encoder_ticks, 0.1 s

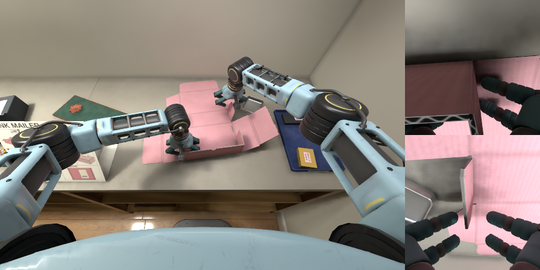R joints 73 14 -87 47 71 -65 -62, 648 -121 45, 25 4 -97, -14 99 0, 34, tips 19 -25 109, 19 25 109, -19 25 110, -19 -25 110. L joints 60 29 -88 96 -118 81 163, 422 76 -4, 0 0 -100, -7 100 0, 20, tips 18 18 109, 19 -18 109, -19 -17 109, -19 18 109. Torso joints 769. Base. Head 0 58. Camera 120 -1 605, 53 0 -85, 0 -100 0
2875,2203,1062,2586,2856,1312,1346,34,19,-25,109,19,25,109,-19,25,110,-19,-25,110,2726,2377,1049,3138,704,2966,3897,20,18,18,109,19,-18,109,-19,-17,109,-19,18,109,769,0,0,2048,2047,2707

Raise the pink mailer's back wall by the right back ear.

2867,2193,1061,2568,2853,1323,1342,34,19,-25,109,19,25,109,-19,26,110,-19,-25,109,2714,2378,1041,3130,691,2948,3896,25,18,23,114,19,-19,110,-19,-18,111,-19,18,110,768,0,0,2048,2047,2707
